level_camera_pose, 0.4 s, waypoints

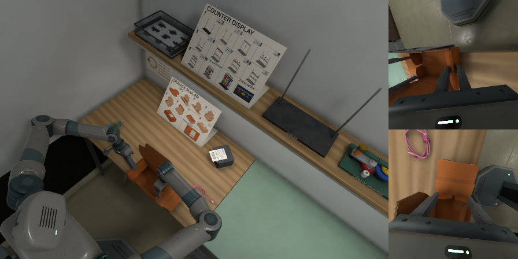R -15 1420 553, 0 100 1, -61 0 -79, 93. L -209 1430 688, 40 87 -30, -69 50 52, 22. Base. Camera 2308, 9 82 57, 99 -11 0
R496855388500600501439500421093 L448857422540587470431550552022 B500500500

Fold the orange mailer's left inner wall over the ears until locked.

R496856388500600500439500421093 L449860421525595483424531557036
